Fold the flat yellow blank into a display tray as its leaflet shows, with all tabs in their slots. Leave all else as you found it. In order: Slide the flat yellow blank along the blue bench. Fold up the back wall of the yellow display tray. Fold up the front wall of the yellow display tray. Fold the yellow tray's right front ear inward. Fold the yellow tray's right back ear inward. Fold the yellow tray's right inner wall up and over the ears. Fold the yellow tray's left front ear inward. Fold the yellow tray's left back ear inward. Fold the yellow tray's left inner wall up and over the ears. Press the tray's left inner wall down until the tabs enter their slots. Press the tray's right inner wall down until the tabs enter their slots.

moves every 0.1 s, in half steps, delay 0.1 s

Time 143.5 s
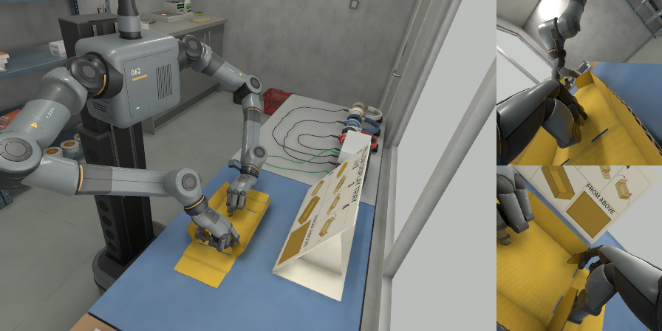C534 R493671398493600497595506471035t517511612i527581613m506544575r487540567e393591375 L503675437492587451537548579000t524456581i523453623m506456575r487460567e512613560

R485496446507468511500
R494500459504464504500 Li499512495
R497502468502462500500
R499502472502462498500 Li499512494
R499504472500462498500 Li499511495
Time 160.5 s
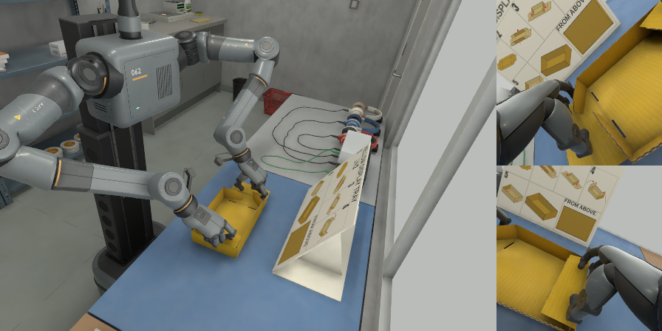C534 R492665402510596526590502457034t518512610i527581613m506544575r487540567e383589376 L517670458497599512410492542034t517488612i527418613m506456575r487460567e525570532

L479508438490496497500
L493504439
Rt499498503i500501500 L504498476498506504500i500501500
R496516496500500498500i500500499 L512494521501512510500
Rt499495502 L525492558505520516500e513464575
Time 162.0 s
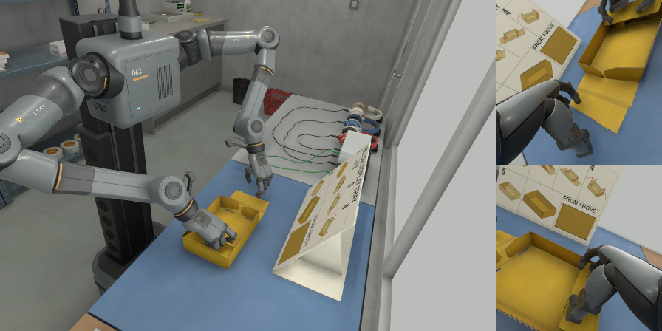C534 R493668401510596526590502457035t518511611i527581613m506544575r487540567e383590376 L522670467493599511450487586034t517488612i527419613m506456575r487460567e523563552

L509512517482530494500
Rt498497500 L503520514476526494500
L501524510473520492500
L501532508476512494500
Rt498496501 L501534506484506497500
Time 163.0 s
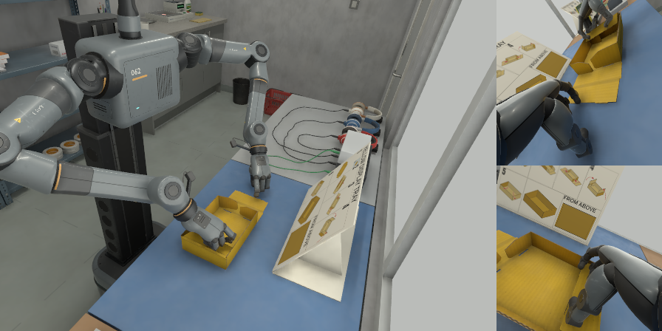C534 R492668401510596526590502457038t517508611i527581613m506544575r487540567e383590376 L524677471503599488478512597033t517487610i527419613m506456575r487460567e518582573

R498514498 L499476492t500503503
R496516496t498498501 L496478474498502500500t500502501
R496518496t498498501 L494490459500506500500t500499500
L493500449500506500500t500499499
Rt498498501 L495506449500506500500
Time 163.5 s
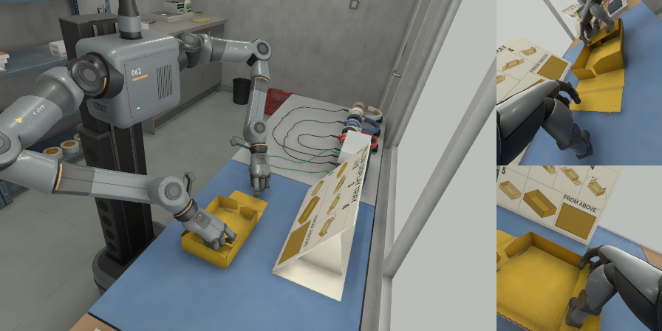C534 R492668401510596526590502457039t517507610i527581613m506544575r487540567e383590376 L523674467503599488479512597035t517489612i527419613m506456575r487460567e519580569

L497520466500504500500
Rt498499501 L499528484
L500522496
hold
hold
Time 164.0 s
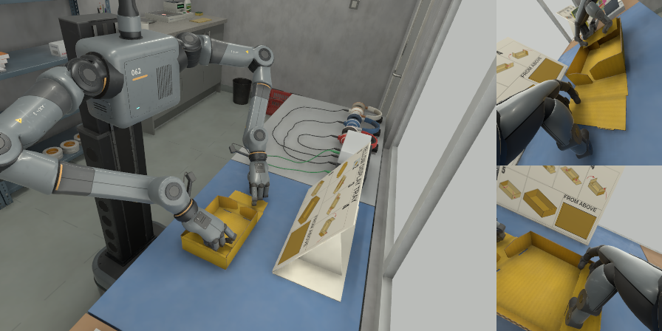C534 R492668401510596525590502457039t517507609i527581613m506544575r487540567e383590376 L522677459502599488483512598034t517488611i527419613m506456575r487460567e521583563

R498520496 L499508490t500501502
R498522496 L493508483
R498526496r500499501 L492508479t500501502
R497526494 L492508479
R497526494 L495510486t501501502
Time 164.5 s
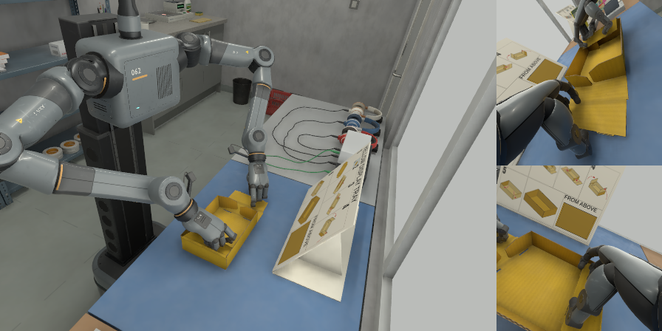C534 R492668402510596525590502457039t517507609i527581613m506544575r487540567e384591376 L521677457503599488482512598034t516488611i527419613m506456575r487460567e522583560

L497508492e500506496
L497502492t502499502e500500498
Rr500501499 L497492488500500502500t503499502e503490492
L493484483506498503500
L492478479514496505500t504497500
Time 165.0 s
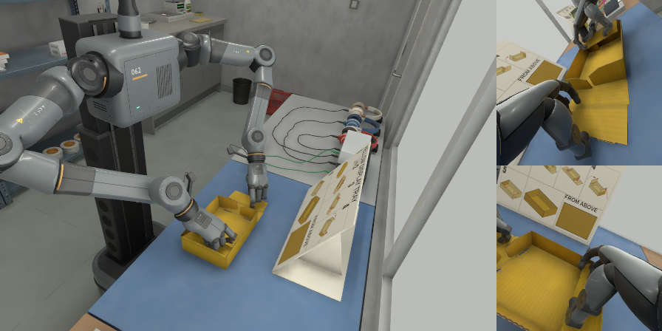C534 R493669402510596525590502457039t517507609i527581613m506544575r487539567e384591376 L521676456502599489482511598037t515491613i527419613m506456575r487460567e523581558

L496478476522486506500t504496499
L498482478524476506500t503495499
L500488482520470506500t503495498
Rt501503501 L503490488514466505500
R500500502t502505501 L503492492508464503500t500499499
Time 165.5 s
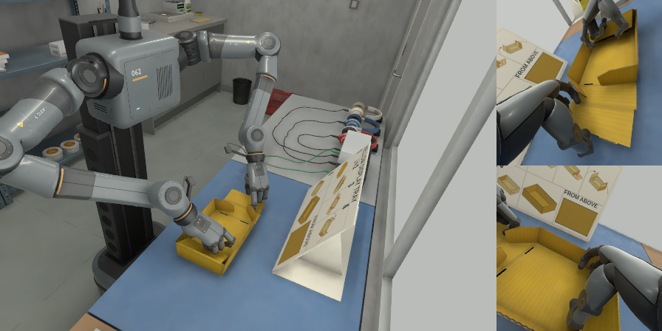C534 R492672401510596525590502457040t515506610i527581613m506544575r487540566e383592377 L520672451498600505468494594034t519488613i527419613m506456575r487460567e525566542

L503494494506464501500e498494474
Rr500500501 L503496492502464500500t499500499
L503496490500464500500
L503490508498464504500t499500500i500499500e501498508
L506480527493464505500t499501500
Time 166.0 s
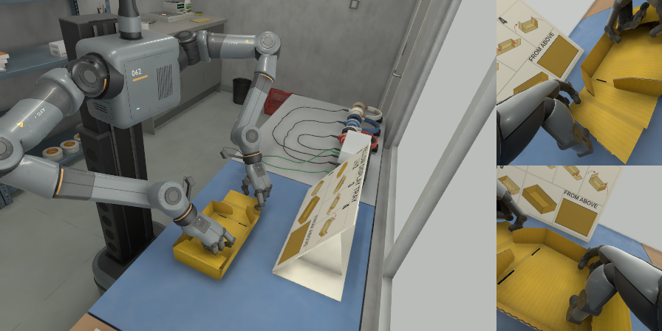C534 R492672401510596525590502457035t517511611i527581613m506544575r487540567e383592377 L520670449494599508438490578033t518487611i527419613m506456575r487460567e525566536

L509474537491464505500
L507476537491466507500
Rr500500499 L509486537489468507500
L509496537486468505500
L509512535482470502500e496524546
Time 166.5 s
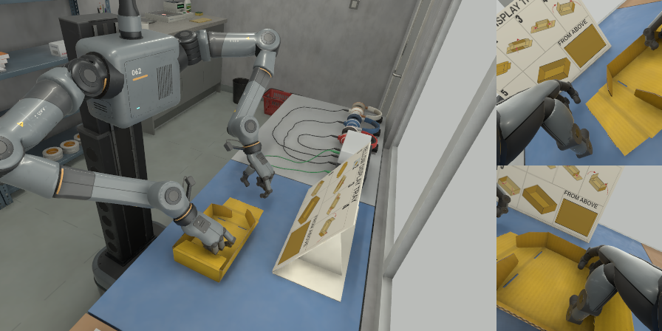C534 R492672401510596525590502457035t517511611i527581613m506544575r487540567e383592377 L522665458487599497417491555034t517488611i527419613m506456575r487460567e524565547

L509524533478472502500e494538546
L507534531476474502500e494552550
L505540529474476502500e490556545
Re500494498 L503546514478484504500
L498550500482492504500
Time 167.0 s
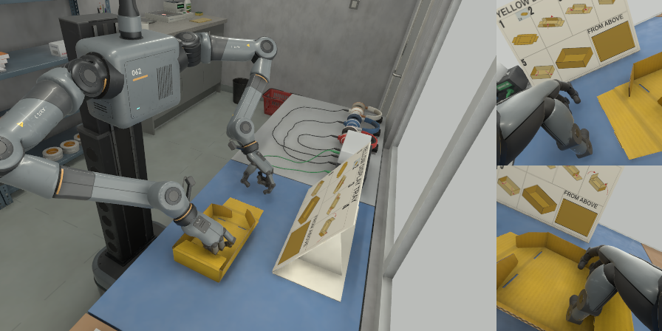C534 R492672401510596525590502457035t517511611i527581613m506544575r487540566e383592377 L524671465488596473406498533034t517488611i527419613m506456575r487460567e523576560

R500500498 L497532494
L498514498496500502500
L500500500
Rr500500501
hold
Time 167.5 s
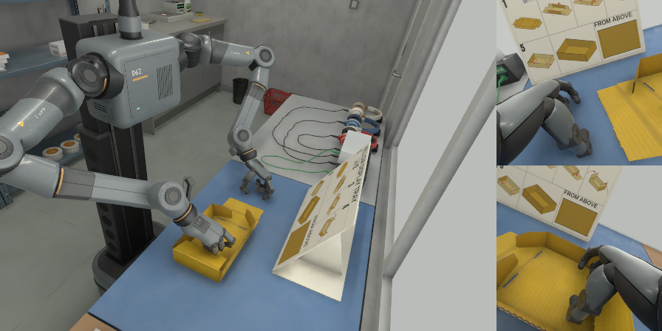C534 R492672401510596525590502457035t517511611i527581613m506544575r487540566e383592376 L524678465487593464405498530034t517488611i527419613m506456575r487460567e522583562

hold
R500500500 L500500502
R498500502 L498498504
L495496506
L498498504
hold
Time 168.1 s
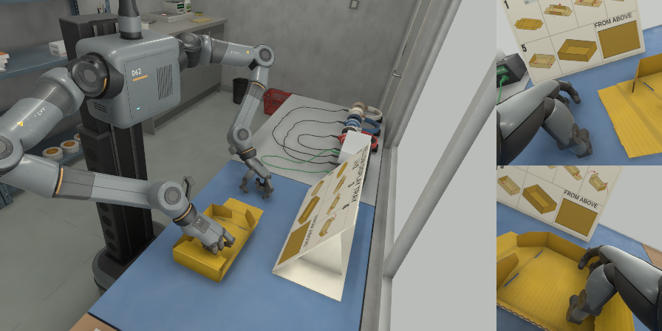C534 R492672401510596525590502457035t517511611i527581613m506544575r487540567e383592377 L523677466487593464405498530034t517488611i527419613m506456575r487460567e522582563

Rr500500499
Rt500500501
R498500496496498502500t500495508i500506508 L500486500
R495500488490494505500t500494511i500505510 L500464500
R493504485485490507500i500504508 L499450490504504498500
R493510487486486505500i500503503 L498448476508510497500
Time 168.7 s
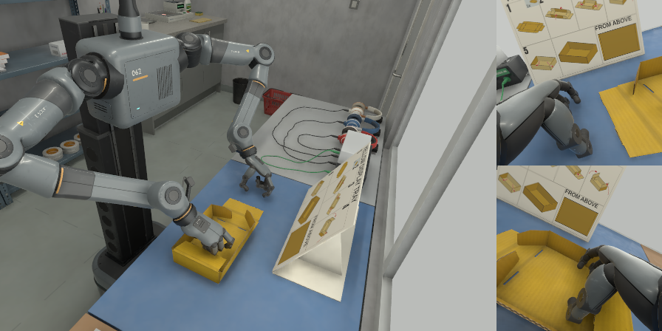C534 R491672400508597522591501459041t517507618i527586620m506544575r487540566e384591376 L523674466487593464405498530034t517488611i527419613m506456575r487460567e521580564

R497516490488486503500t500499501i500502501 L496458459514518495500e514456459
R499522490490488503500t500499500 L495472449518522496500e516458439
R499524494492492501500 L495482445520524496500e513462427
R500524498496496500500r500500501 L497486444520524496500
R496526498 L495486443520524496500
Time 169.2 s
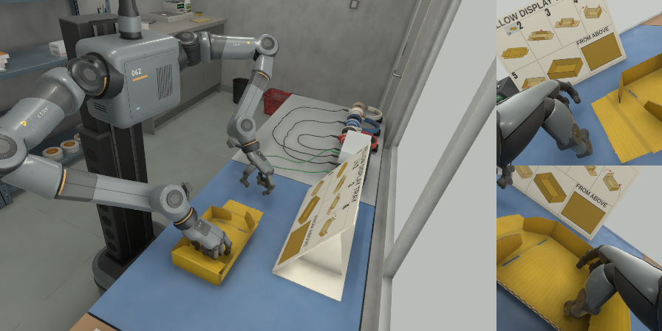C534 R491675397504599512595500469047t517503622i527589624m506544575r487540566e385591376 L522664456486597479411497545034t517488611i527419613m506456575r487460567e524570552

L495486441520524496500
R496526496 L497488444521522494500
L499490450518520496500
L499492466512514497500e492476455
Le496488482
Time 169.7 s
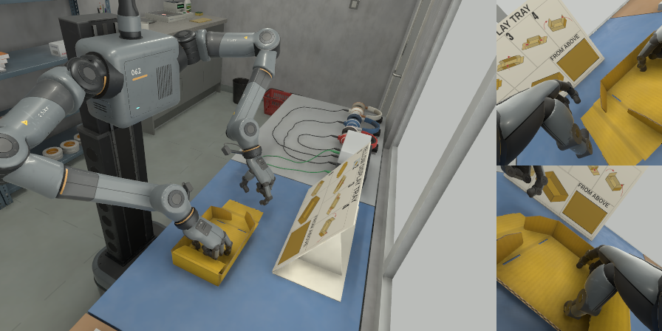C534 R491675397502599511595501470046t517504622i527589623m506544575r487540567e386591376 L521661443488599500422491561034t517488611i527419613m506456575r487460567e524562533

L503500494
hold
hold
Rr500500499
Rt499500500
L505504494
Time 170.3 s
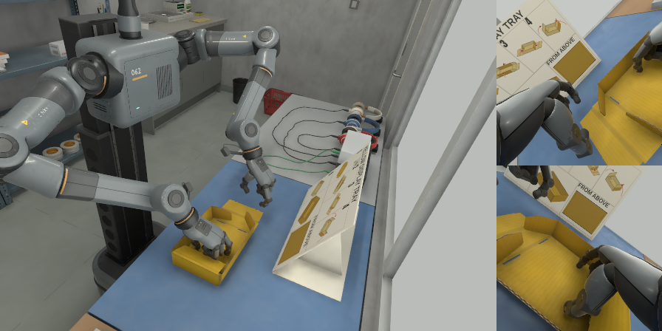C534 R491675397502599511595501470046t517504622i527589623m506544575r487540567e386591376 L521660441489599502423490563034t517488611i527419613m506456575r487460567e523560530

hold
hold
hold
R496528498t498501499 L499528488504500500500
L494552481506502499500
R496530496r500500501 L488554481e497530466
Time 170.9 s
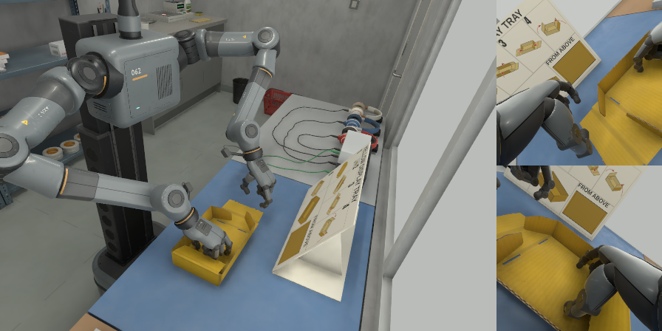C534 R491675397502599511595501470046t517503622i527589623m506544575r487540566e386591376 L521662440489599503423490563034t517488611i527419613m506456575r487460567e523562529

R496530496 L481540484500504500500
Rt498502501 L463522487494508499500
L447508485488512499500
L446504473486514501500
L456506458486514503500
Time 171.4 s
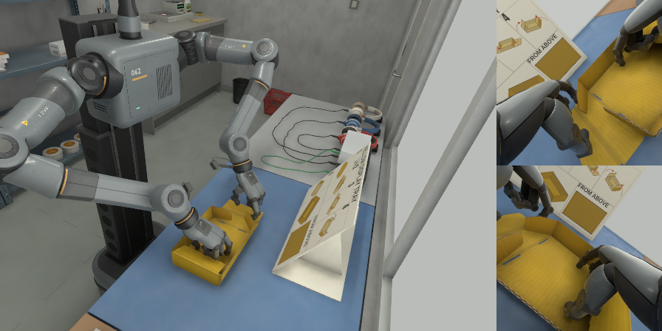C534 R491675397503599511595501469047t517503622i527589623m506544575r487540567e386591376 L512671437490600501427492568034t517488611i527419613m506456575r487460567e523570524

Rt499502500 L473508443488512501500i500501500e495524471
L487506441494508499500
L503502466500506500500
Rr500500499 L512500501508506503500
R496532496 L524496542516510501500
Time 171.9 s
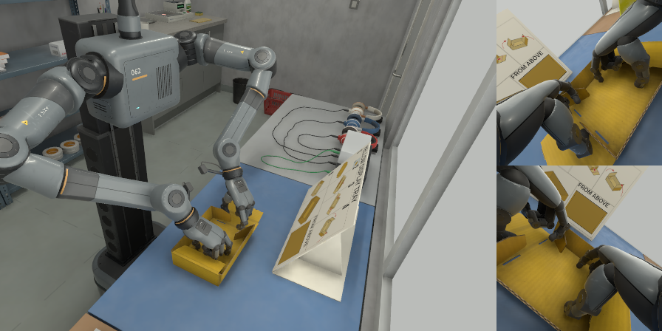C534 R491675397502599511595501470046t517504622i527589623m506544575r487540567e387591376 L505671425490599494434497575034t517488611i527419613m506456575r487460567e522574518

Ri500500501 L528492565520518502500e505442531
L531496561516526499500e505446535
L532500547510534497500
L531506537504536496500
Ri500501500 L529506531500536496500
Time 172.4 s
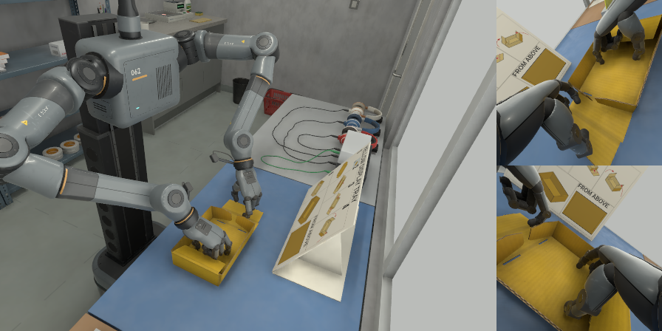C534 R491675397503599511595501470046t517504622i527589624m506544575r487540566e386591376 L512670440491599509449488585034t517488611i527419613m506456575r487460567e523563525

L524512526495534493500
L518516522487532493500
Ri500501499r500499501 L511522515477526492500
Rt499502500 L505526509472518494500
Rt499503500 L506534505476512494500
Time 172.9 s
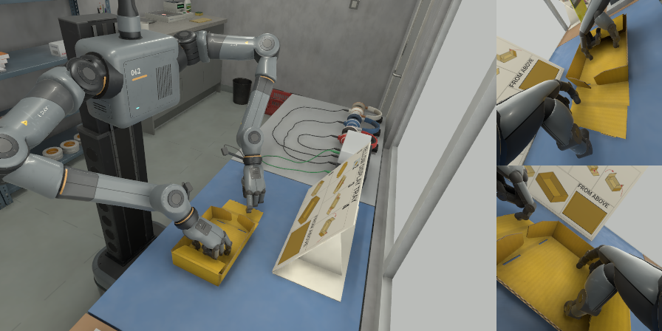C534 R491675397503599511595501470046t517504622i527589624m506544575r487540566e386591376 L516672447500600500477500597034t517488611i527419613m506456575r487460567e525570540

L504536500484506497500
Rr500501500 L502526498
Rt499503500
Rt499503500r500501499 L504510496500500500500t500501501
Rt499503500 Lt500502502
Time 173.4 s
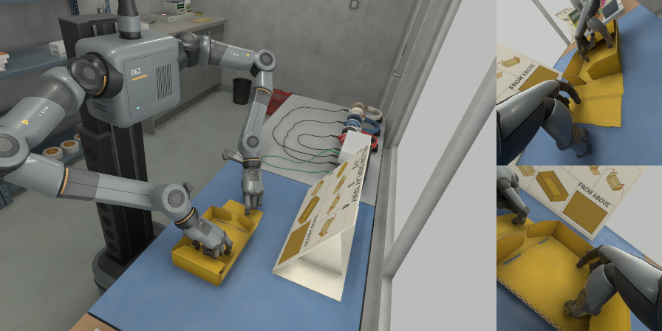C534 R491675397502599511595502470046t517504622i528590623m506544575r487540567e387591376 L516677448502599488483513598033t517487610i527419613m506456575r487460567e524585551

Rt499504500
Ri500499501 L503508494
L501508488
L498508480t500503502
Rt499505500 L496508476
L496508476t501501502
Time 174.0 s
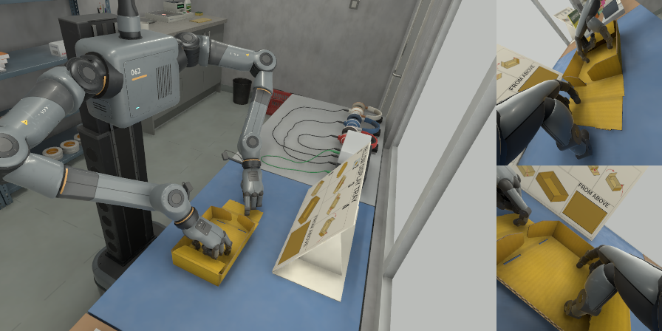C534 R490675397502599511595501470046t517504622i527589624m506544575r487541567e386591376 L516677446503599488483513598035t516489611i527419613m506456575r487460567e524584549

Ri500499500 L500510482
L501508490
Rr500499500 L501502490
Rt500506501 L499492488502498502500t502499501
L496484482508498503500t502498500e505460464
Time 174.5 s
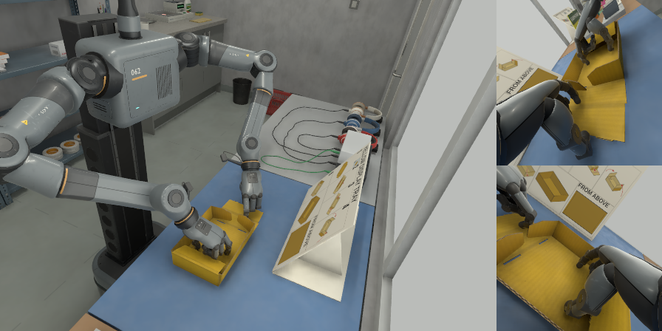C534 R490675397502599511595501470046t517504622i527589624m506544575r487540567e386591376 L515677443503599488483512598036t516491613i527419613m506456575r487460567e524584547

Ri500499500 L494480477516494505500e505432442
Ri500499500 L494480473520486506500t503496499e500424428
Rt500508501 L497484472524476506500t504495498e493428421
L498488474519470508500t505494498e488444429
Rt502509501r500501501 L500494478515466507500t506494498e489464447
